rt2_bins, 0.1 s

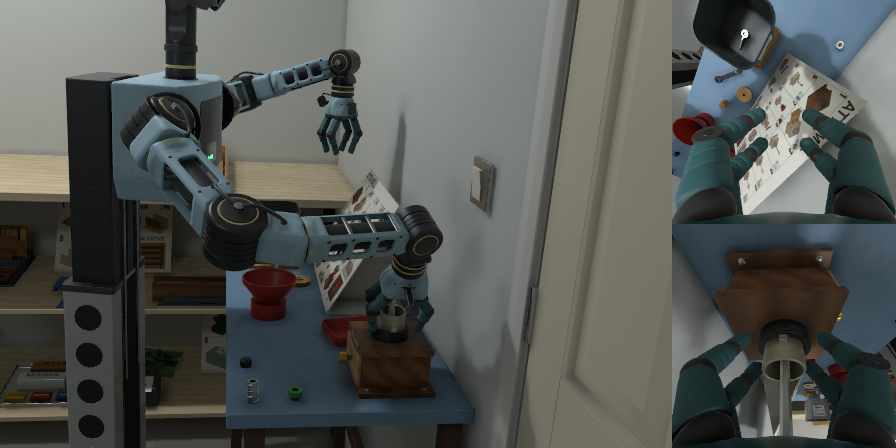R 511 -206 132, -9 45 -89, -98 -19 1, 68, tips 19 -42 131, 19 42 131, -19 31 131, -19 -31 131. L 361 437 336, 0 0 -100, 71 70 0, 37, tips 19 26 131, 19 -26 131, -19 -26 131, -19 26 132. Base. Camera 445 -1471 653, -4 96 -27, 100 6 6

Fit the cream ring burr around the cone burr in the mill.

0 128 129 128 124 128 128 101 128 128 128 128 128 128 128 128 128 128 128 128 128 128 128 128 128 128 172 128 128 128 128 128 128 128 128 128 128 128 128 128 128 128
